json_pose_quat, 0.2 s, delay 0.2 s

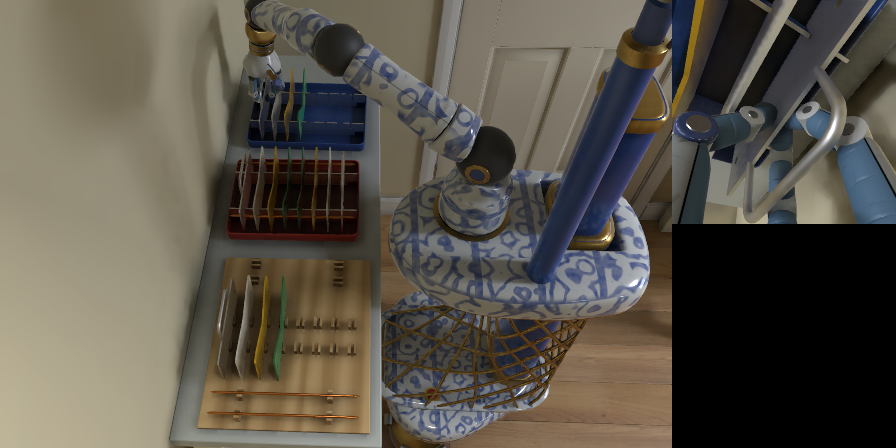R 553 -388 74, 11 -1 -99, 99 0 11, 0, tips 0 -14 145, 6 0 146, -4 0 146. Base. Camera 295 820 1143, 4 -60 -80, -100 -4 -2
{"arm": {"position": [0.553, -0.388, 0.074], "rotation": [0.040, 0.708, 0.705, 0.035], "gripper": 0.000, "thumb": [0.000, -0.014, 0.145], "index": [0.006, 0.000, 0.146], "middle": [-0.004, 0.000, 0.146]}, "base": [0.000, 0.000, 0.000]}

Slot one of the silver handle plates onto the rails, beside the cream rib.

{"arm": {"position": [0.553, -0.389, 0.073], "gripper": 0.006, "thumb": [0.000, -0.018, 0.144], "index": [0.008, 0.002, 0.145], "middle": [-0.006, 0.001, 0.145]}}
